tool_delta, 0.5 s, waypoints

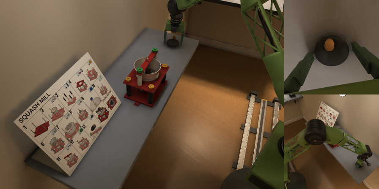R 211 828 1281, 0 100 0, 97 0 -24, 96. Base. Camera 855, 1 72 70, 100 -1 0

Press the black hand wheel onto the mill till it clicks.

R500500509500500500500
